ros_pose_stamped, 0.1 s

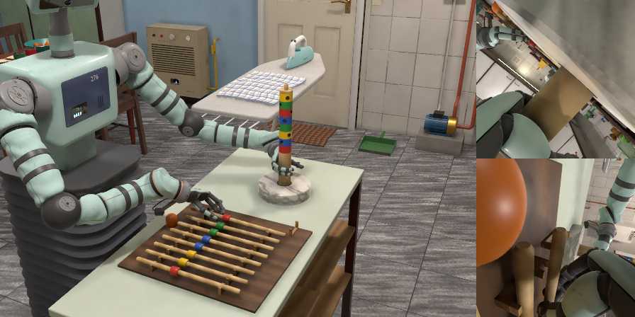R 466 60 856, 78 -1 -62, 1 100 0, 7, tips 13 28 104, 17 46 105, 3 48 105. L 602 317 918, 96 -28 0, 28 96 0, 38, tips 12 -15 105, 18 -67 105, 3 -62 105. Base. Camera 1142 -1078 1657, -42 80 -42, 89 46 -2
right_pose: {position: {x: 0.4658, y: 0.0601, z: 0.8564}, orientation: {x: 0.005, y: 0.901, z: -0.003, w: 0.434}}
right_gripper: {position: 0.0067}
right_thumb: {thumb_x: 0.0127, thumb_y: 0.0277, thumb_z: 0.1043}
right_index: {index_x: 0.0174, index_y: 0.0462, index_z: 0.1054}
right_middle: {middle_x: 0.0033, middle_y: 0.0477, middle_z: 0.1052}
left_pose: {position: {x: 0.6016, y: 0.3168, z: 0.9179}, orientation: {x: 0.098, y: 0.702, z: -0.101, w: 0.698}}
left_gripper: {position: 0.0376}
left_thumb: {thumb_x: 0.0124, thumb_y: -0.0146, thumb_z: 0.1045}
left_index: {index_x: 0.0178, index_y: -0.0675, index_z: 0.1053}
left_middle: {middle_x: 0.0033, middle_y: -0.0620, middle_z: 0.1051}
base: {forward: 0.0000, left: 0.0000, turn_left: 0.000}

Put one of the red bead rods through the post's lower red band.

right_pose: {position: {x: 0.4659, y: 0.0601, z: 0.8735}, orientation: {x: 0.004, y: 0.870, z: -0.004, w: 0.493}}
right_gripper: {position: 0.0000}
right_thumb: {thumb_x: 0.0130, thumb_y: 0.0313, thumb_z: 0.1030}
right_index: {index_x: 0.0176, index_y: 0.0435, index_z: 0.1044}
right_middle: {middle_x: 0.0034, middle_y: 0.0463, middle_z: 0.1048}
left_pose: {position: {x: 0.6014, y: 0.3166, z: 0.9179}, orientation: {x: 0.098, y: 0.702, z: -0.100, w: 0.698}}
left_gripper: {position: 0.0361}
left_thumb: {thumb_x: 0.0124, thumb_y: -0.0148, thumb_z: 0.1046}
left_index: {index_x: 0.0178, index_y: -0.0637, index_z: 0.1048}
left_middle: {middle_x: 0.0033, middle_y: -0.0630, middle_z: 0.1052}
